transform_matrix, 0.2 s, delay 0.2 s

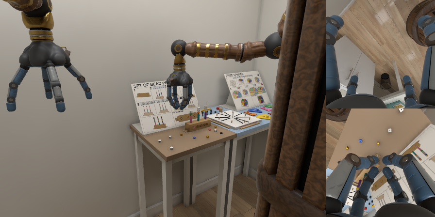R 561 35 966, -1 -1 -100, 100 -2 -1, 20, tips 0 -20 179, 20 0 179, 0 20 179, -20 0 179. L 419 572 1090, 0 0 -100, 26 -97 0, 195, tips 0 110 179, 110 0 179, 0 -110 179, -110 0 179. Base. Camera -261 470 1225, 89 -37 -28, -39 -92 -2
right matrix: 0.019 1.000 -0.005 0.561 1.000 -0.019 -0.007 0.035 -0.007 -0.005 -1.000 0.966; gripper: 0.020; thumb: 0.000 -0.020 0.179; index: 0.020 0.000 0.179; middle: 0.000 0.020 0.179; ring: -0.020 0.000 0.179
left matrix: 0.965 0.262 -0.003 0.419 0.262 -0.965 0.001 0.572 -0.002 -0.002 -1.000 1.090; gripper: 0.195; thumb: 0.000 0.110 0.179; index: 0.110 0.000 0.179; middle: 0.000 -0.110 0.179; ring: -0.110 0.000 0.179
base: 0.000 0.000 0.000

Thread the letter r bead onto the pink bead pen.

right matrix: 0.127 0.992 -0.001 0.536 0.992 -0.127 -0.001 0.127 -0.001 -0.001 -1.000 0.937; index: 0.020 0.000 0.178
left matrix: 0.965 0.262 -0.003 0.419 0.262 -0.965 0.001 0.572 -0.003 -0.001 -1.000 1.090
